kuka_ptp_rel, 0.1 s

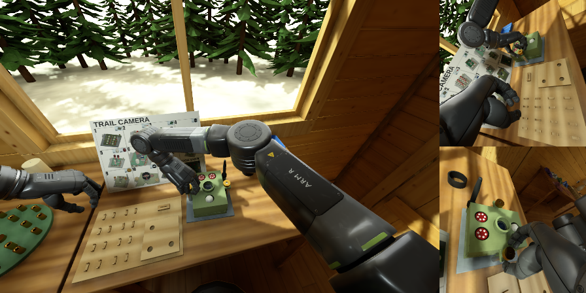R joints 92 -10 -103 54 106 -115 -167, 439 23 88, 0 0 -100, -62 -78 0, 35, tips 15 22 125, 24 72 125, 7 72 125, -10 40 66, -22 39 60. L joints 97 83 -90 119 108 -60 -27, 379 290 172, 0 1 -100, -51 86 0, 13, tips 15 -33 125, 24 -61 126, 7 -61 126, -10 -41 66, -22 -39 59. Torso joints 293. Base. Camera 96 -15 564, 74 -17 -65, -22 -98 1

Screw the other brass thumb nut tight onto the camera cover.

R: GRIP(29.7)
R: SET_thumb({thumb_x 0.1, thumb_y 3.4, thumb_z -0.5})
R: SET_index({index_x -0.3, index_y -2.5, index_z 0.1})
R: SET_middle({middle_x 0.0, middle_y -2.5, middle_z 0.0})
L: GRIP(12.2)
